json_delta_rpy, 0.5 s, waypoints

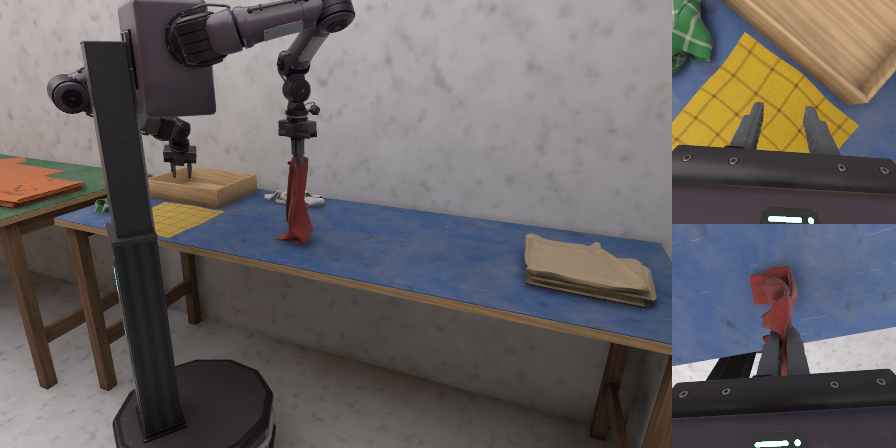R 380 -59 273, 0 0 -100, 48 -88 0, 5. L 130 422 156, 8 46 -88, 94 -32 -8, 43. Base. Camera -232 -1310 576, 48 81 -35, 86 -51 0

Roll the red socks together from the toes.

{"right": {"position": {"x": 34.5, "y": -26.7, "z": -47.4}, "rotation": {"roll": -0.1, "pitch": 0.1, "yaw": 3.8}, "grip": 0.03}, "left": {"position": {"x": 0.0, "y": 0.2, "z": -0.1}}, "base": {"forward": 0.0, "left": 0.1, "turn_left": 0.0}}
